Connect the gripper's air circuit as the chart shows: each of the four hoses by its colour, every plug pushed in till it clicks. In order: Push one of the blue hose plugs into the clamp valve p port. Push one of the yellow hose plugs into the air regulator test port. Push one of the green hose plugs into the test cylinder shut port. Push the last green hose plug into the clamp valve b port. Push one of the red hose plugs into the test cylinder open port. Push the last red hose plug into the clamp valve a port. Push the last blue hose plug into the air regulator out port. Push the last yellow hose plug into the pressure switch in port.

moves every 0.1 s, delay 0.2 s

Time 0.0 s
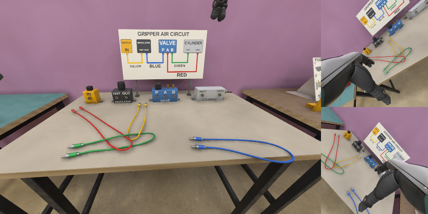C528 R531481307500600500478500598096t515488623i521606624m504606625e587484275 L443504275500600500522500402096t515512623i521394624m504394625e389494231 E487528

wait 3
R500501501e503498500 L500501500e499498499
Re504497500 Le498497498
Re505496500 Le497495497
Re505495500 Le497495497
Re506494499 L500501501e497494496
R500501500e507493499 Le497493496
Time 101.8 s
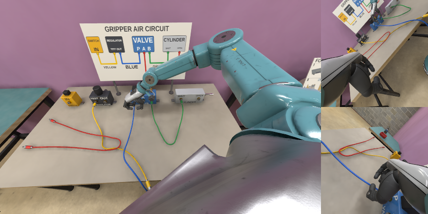C548 R463613348500600495400500498010t517529606i518564608m506544574e551533343 L384606237501600500486500401009t518470606i518435607m507457574e395538147 E465549

B501501501
hold
hold
B501501500
B502502501
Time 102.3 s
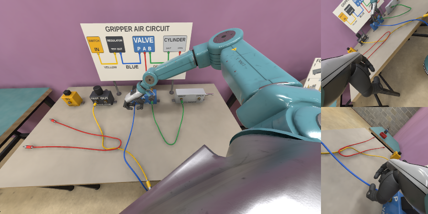C548 R464613348500600495400500498010t517529606i518564608m506544574e551533343 L384606237501600500486500401009t518470606i518435607m507457574e395538147 E465549

hold
B501502501
B502502501
B502503501
B502503501
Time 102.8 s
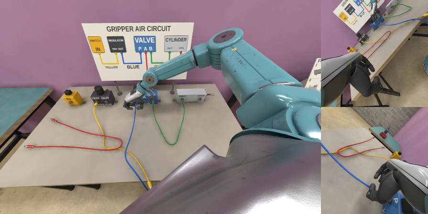C548 R463613348500600495400500498010t517529606i518564608m506544574e550533343 L384605237500600500486500401009t518470606i518435607m507457574e395538147 E465549

B503503502
B503503502
B503503502
B503503501
R500500500 B503504501
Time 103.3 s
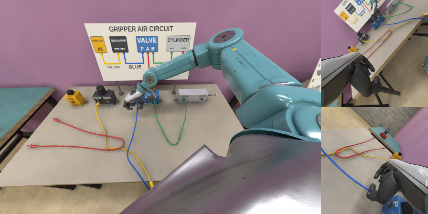C548 R463613348500600495400500498010t517529606i518564608m506544574e550533343 L384605237500600500486500401009t518470606i518435607m507457574e395538147 E465549

B503504502
B503504502
B503504502
B503504502
B503504502
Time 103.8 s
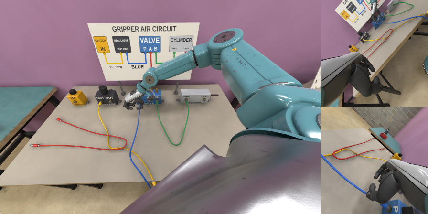C548 R463613348500600495400500498010t517529606i518564608m506544574e550533343 L384605237500600500486500401009t518470606i518435607m507457574e395538147 E465549

B504504502
B504504502
B504504502
B503504502
B503505502
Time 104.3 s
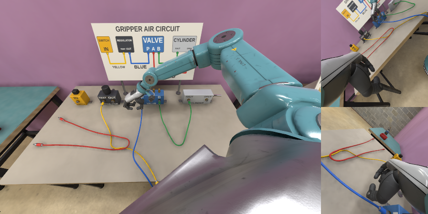C548 R463613348500600495400500498010t517529606i518564608m506544574e550533343 L384606237500600500486500401009t518470606i518435607m507457574e395538147 E465549

B503505502
B503504502
B503503502
B504504502
B504504502
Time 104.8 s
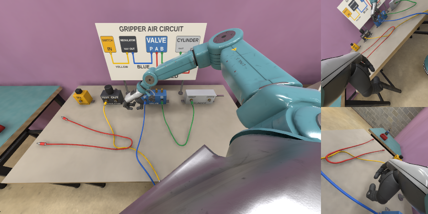C548 R463613348500600495400500498010t517529606i518564608m506544574e550533343 L384606237500600500486500401009t518470606i518435607m507457574e395538147 E465549

B503504502
B502503502
B502503502
B503503501
B503503501
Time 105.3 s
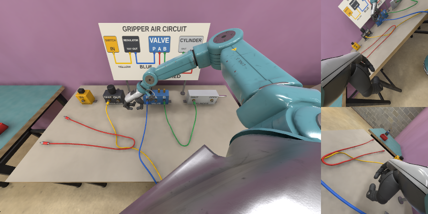C548 R463613348500600495400500498010t517529606i518564608m506544574e550533343 L384605237500600500486500401009t518470606i518435607m507457574e395538147 E465549

B502502501
B501502501
B501502501
B502502501
hold
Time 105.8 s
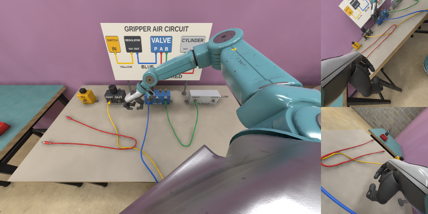C548 R463613348500600495400500498010t517529606i518564608m506544574e550533343 L384605237500600500486500401009t518470606i518435607m507457574e395538147 E465549

B501501501
B501501501
hold
hold
B501501500
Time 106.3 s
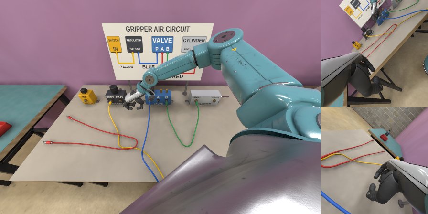C548 R463613348500600495400500498010t517529606i518564608m506544574e550533343 L384606237500600500486500401009t518470606i518435607m507457574e395538147 E465549

B503505502
B509511505
B516519509
B522527513
B527534517
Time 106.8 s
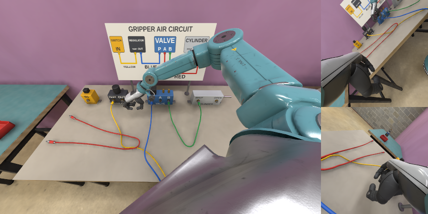C548 R463613349500600495400500498010t517529606i518564608m506544574e550533343 L383605237500600500486500401009t518470606i518435607m507457574e394538147 E465549

B532540519
B536545522
B539549524
B540551525
B541553525
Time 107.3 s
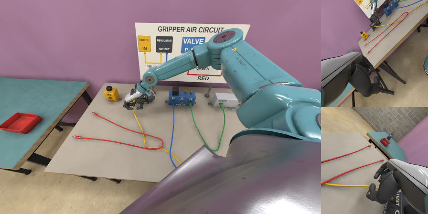C548 R463613348500600495400500498010t517529606i518564608m506544574e550533343 L384605237500600500486500401009t518470606i518435607m507457574e395538147 E465549

B542553525
B541552525
B539549524
B537546523
B533541520
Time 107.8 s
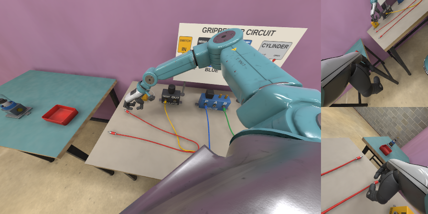C548 R464613348500600495400500498010t517529606i518564608m506544574e551533343 L384606237501600500486500401009t518470606i518435607m507457574e395538147 E465549

B529536517
B524529514
B518522511
B511514507
B505507503
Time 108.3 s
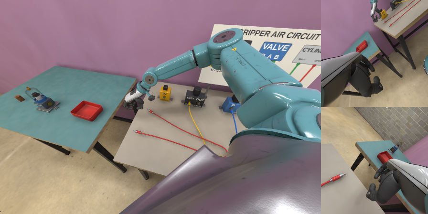C548 R464613348500600495400500498010t517529606i518564608m506544574e551533343 L384606237501600500486500401009t518470606i518435607m507457574e395538147 E465549

hold
hold
hold
hold
hold
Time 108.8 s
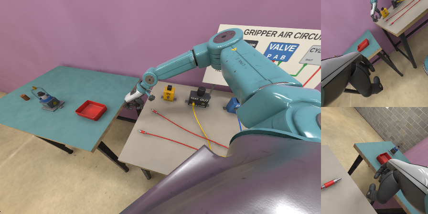C548 R463613348500600495400500498010t517529606i518564608m506544574e550533343 L384605237500600500486500401009t518470606i518435607m507457574e395538147 E465549

hold
hold
E491500
E467500
E438500
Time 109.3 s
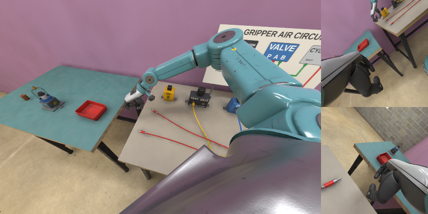C548 R463613348500600495400500498010t517529606i518564608m506544574e550533343 L384606236500600500487500401009t518470606i518435607m507457574e395538146 E465549

E417500
E417500
E439500
hold
hold
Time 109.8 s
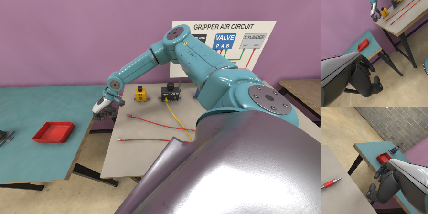C548 R424613327502600495408500462010t517529606i518564608m506544574e507533354 L390606194501600500523500403009t518470606i518435607m507457574e433538115 E444549

hold
hold
hold
hold
hold
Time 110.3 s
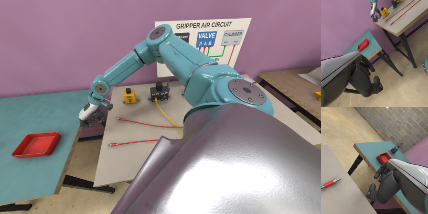C548 R419613324502600496409500458010t517529606i518564608m506544574e501533354 L392606189501600500528500404009t518470606i518435607m507457574e439538112 E441549

R503502504500496500500
R506504509501490500500
R509506516501484500500
R511508521501479501500
R513510524501476501500
R515510525501474501500
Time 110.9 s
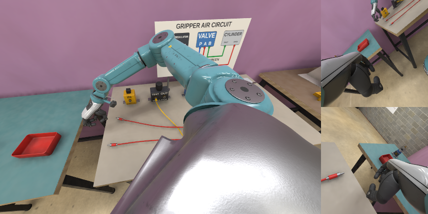C548 R422615328503600497418501443010t517529606i518564608m506544574e505541356 L392605189501600500528500404009t518470606i518435607m507457574e439538112 E441549

R515510524500473501500
R514510524501474501500e491511495
R514510523501475501500e488508494
R513509521501477501500e486508493
R510507516501482501500
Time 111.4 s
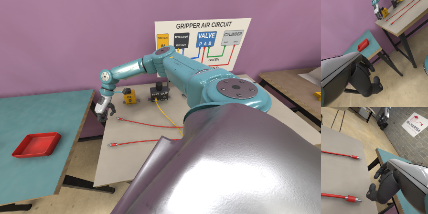C548 R430620341501600499452500412010t517529606i518564608m506544574e502549354 L392605189501600500528500404009t518470606i518435607m507457574e439538112 E441549

R506505511501488501500
R503502506501494500500
R501501502
hold
hold
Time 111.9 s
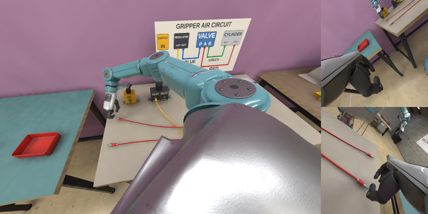C548 R433623348500600500474500403010t517529606i518564608m506544574e499551352 L392606189501600500528500404009t518470606i518435607m507457574e439538112 E441549

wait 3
R501501500
R502503500
R503505499
R503505499
R503505499
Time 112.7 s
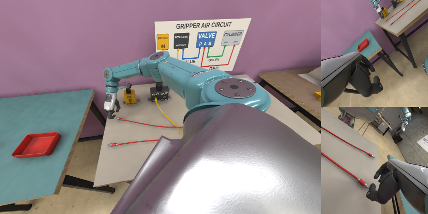C548 R434624347500600500474500403010t517529606i518564608m506544574e499552352 L392606189501600500528500404009t518470606i518435607m507457574e439538112 E441549

R502505499
R502505499
R502505499
R503506499
R503506499
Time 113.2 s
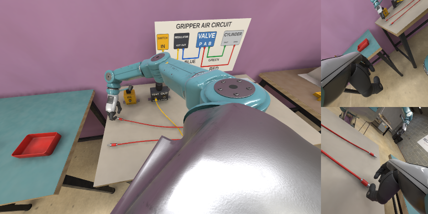C548 R435626347500600500474500403010t517529606i518564608m506544574e500552352 L392606189501600500528500404009t518470606i518435607m507457574e439538112 E441549

R503505499
R502505499
R502505499
R502505500
R503505500
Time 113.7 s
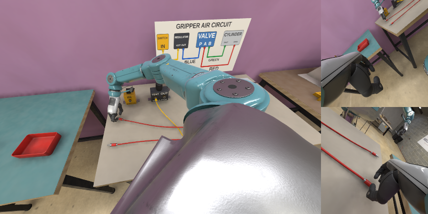C548 R437630346500600500474500403010t517529606i518564608m506544574e501554352 L392606189501600500528500404009t518470606i518435607m507457574e439538112 E441549

R503506499
R502506499
R501506500
R500506500
R500506500
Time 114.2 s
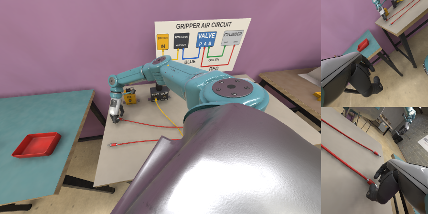C548 R438633346500600500474500403010t517529606i518564608m506544574e502556352 L392606189501600500528500404009t518470606i518435607m507457574e439538112 E441549

R500506500
R500506500
R500505500
R500505500
R500505500
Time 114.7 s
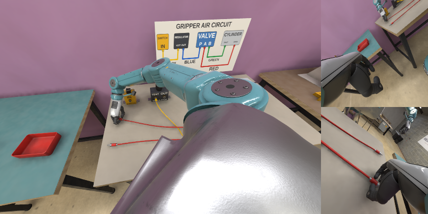C548 R438636346500600500474500403010t517529606i518564608m506544574e501558351 L392606189501600500528500404009t518470606i518435607m507457574e439538112 E441549

hold
Ri499501500
hold
Ri499501501
Rt500501500i499500501
Rt500505500i500496501
hold
Ri500496501
